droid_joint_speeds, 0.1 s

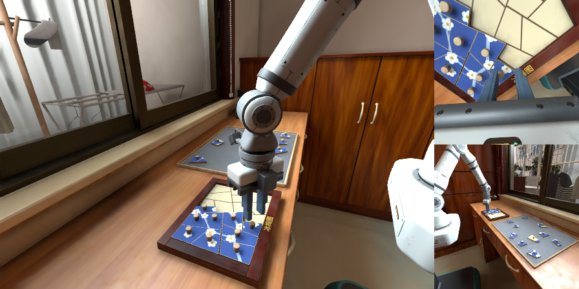R joints -37 32 116 0 32 64, 434 284 60, 0 0 -100, -45 -89 0, 26. Torso joints 485. Camera 289 633 369, 53 -76 -37, -83 -56 -3

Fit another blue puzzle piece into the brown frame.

[0.48, -0.18, 0.29, -0.01, -0.11, -0.47, 0.76, 0.000]
